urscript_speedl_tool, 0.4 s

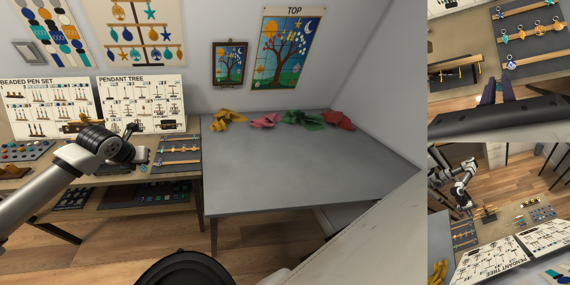R -269 409 357, -4 87 49, 100 0 9, 14. Base. Camera 482, 0 66 75, 100 0 0

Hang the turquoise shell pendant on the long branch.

speedl(in_tool([-0.010, -0.095, -0.018, -0.02, 0.69, 0.02]), a=5)
rq_move(254)
set_base([0.000, 0.000, 0.000])
